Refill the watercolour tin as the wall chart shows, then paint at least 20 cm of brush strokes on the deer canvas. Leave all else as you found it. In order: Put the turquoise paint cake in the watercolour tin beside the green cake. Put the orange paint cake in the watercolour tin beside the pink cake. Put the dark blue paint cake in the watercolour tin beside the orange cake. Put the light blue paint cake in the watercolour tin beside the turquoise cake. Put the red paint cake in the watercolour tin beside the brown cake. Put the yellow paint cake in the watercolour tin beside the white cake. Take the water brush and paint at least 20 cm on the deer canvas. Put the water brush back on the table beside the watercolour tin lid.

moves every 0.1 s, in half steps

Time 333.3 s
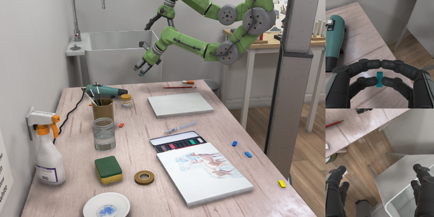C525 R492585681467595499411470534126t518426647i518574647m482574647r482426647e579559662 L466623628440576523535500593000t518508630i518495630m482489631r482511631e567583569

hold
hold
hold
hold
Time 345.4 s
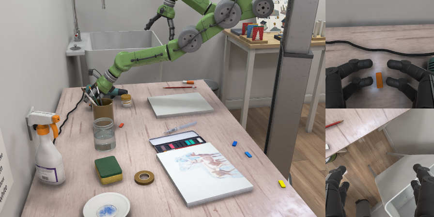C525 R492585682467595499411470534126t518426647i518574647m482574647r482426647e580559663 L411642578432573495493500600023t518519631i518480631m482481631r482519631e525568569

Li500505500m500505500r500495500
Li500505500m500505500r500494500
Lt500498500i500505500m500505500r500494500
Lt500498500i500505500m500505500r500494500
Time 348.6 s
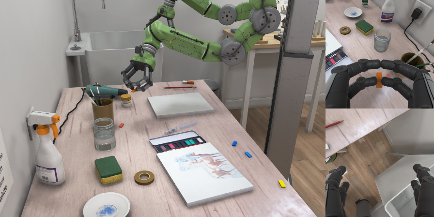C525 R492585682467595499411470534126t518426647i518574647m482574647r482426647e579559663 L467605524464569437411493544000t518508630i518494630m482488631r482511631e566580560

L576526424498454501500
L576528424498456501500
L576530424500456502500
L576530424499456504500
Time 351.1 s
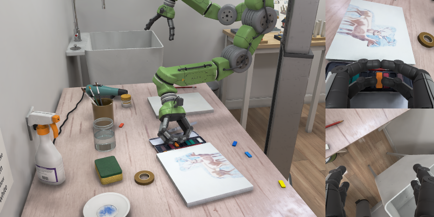C525 R492585682467595499411470534126t518426647i518574647m482574647r482426647e579559663 L509640484518569430407488465000t518508630i518494630m482488631r482511631e569585555

L505500503
hold
L502500500
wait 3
Lt500501500i500499500m500502498r500497498
Lt500505501i500493501m500498499r500502499
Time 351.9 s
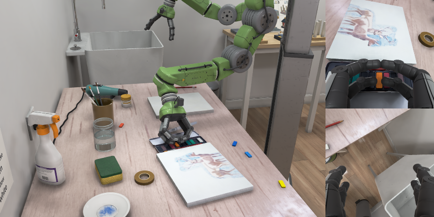C525 R492585682467595499411470534126t518426647i518574647m482574647r482426647e579559663 L509640484518569430407488465000t518508630i518494630m482488631r482511631e569585555

Lt500508501i500490501m500496499r500505499
Li500491501m500495500r500506500
Lt500504500i500494500
Lm500498500
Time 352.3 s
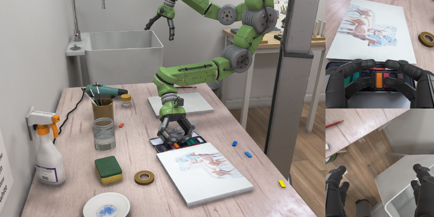C525 R492585682467595499411470534126t518426647i518574647m482574647r482426647e579559663 L509640484518569430407488465015t518516631i518485631m482484631r482516631e569585555

hold
hold
hold
L502484500t500502500i500498500m500498500r500502500
L502468500t500504500i500496500m500497500r500503500
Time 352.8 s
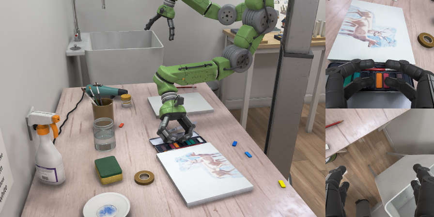C525 R492585681467595499411470534126t518426647i518574647m482574647r482426647e579559663 L509638484518569430407488465019t518517631i518483631m482482630r482517631e570585555

L502456500i500497500r500503500
L502452500t500502500
L502458500
L502468500
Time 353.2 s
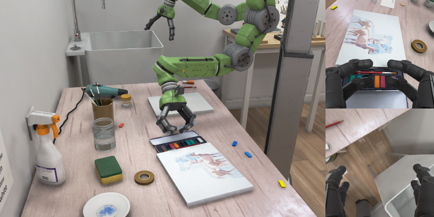C525 R492585682467595499411470534126t518426647i518574647m482574647r482426647e579559663 L509630485517569430407488465024t518520631i518480631m482480630r482520631e570584556

L502484500
hold
hold
L502498500
B499499501
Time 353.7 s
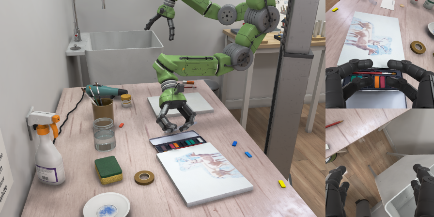C525 R492585682467595499411470534126t518426647i518574647m482574647r482426647e579559663 L509628485518569430407488465024t518520631i518480631m482480630r482520631e570584556

B495494506
B487485515
B478474525
B471465533
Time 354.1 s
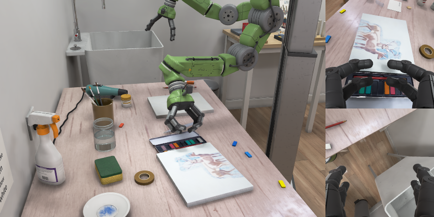C525 R494586680468595498409470530126t518426647i518574647m482574647r482426647e584559666 L520629484521569431409489461024t518520631i518480631m482480630r482520631e579584558

B465458539
B462455543
B462454544
B465457541
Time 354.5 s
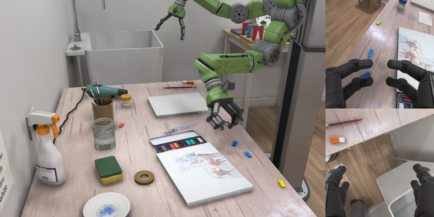C525 R507585680468594494407469519126t518426647i518574647m482574647r482426647e596559676 L558627489529569434415488450024t518520631i518480631m482480630r482520631e605584569

B470462536
B476471529
B484481520
B492491509
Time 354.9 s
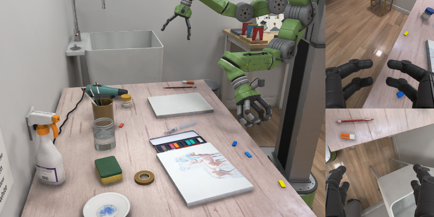C525 R515585680468594490405469510126t518426647i518574647m482574647r482426647e603559684 L582627494535569436419487442024t518520631i518480631m482480630r482520631e622584578

hold
hold
hold
hold
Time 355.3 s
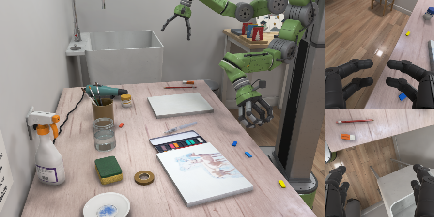C525 R514585679469595491405470510126t518426647i518574647m482574647r482426647e604559684 L582628493535569437420488442024t518520631i518480631m482480630r482520631e623584578

hold
L494494501502512499500
L480496497505528497500
L469498492507540498500
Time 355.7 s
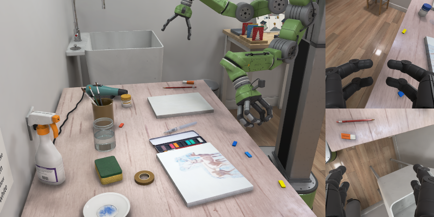C525 R515585680469595491405470510126t518426647i518574647m482574647r482426647e604559684 L580627493530570435414490450024t518520631i518480631m482480630r482520631e624584579

L463498491509548496500
L461498491510552494500
L461500491510554494500
L457502490511554497500
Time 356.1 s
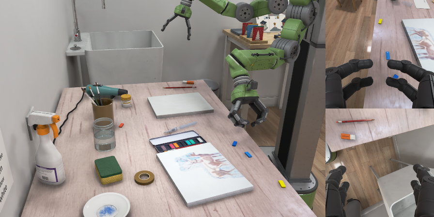C525 R514585680469595491405470510126t518426647i518574647m482574647r482426647e604559684 L570628491508574433401497485024t518520631i518480631m482480630r482520631e626584581

L456506487511554497500
L460510488509552496500
L467514490509546496500
L479524493504530499500
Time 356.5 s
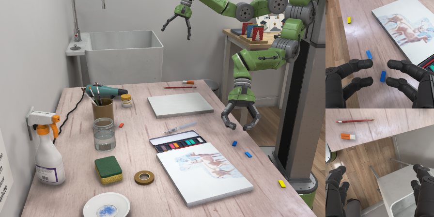C525 R514585680469595491405470510126t518426647i518574647m482574647r482426647e604559684 L561630489486579440403500523024t518520631i518480631m482480630r482520631e625583579

L490532498502512500500
L498522501
hold
hold
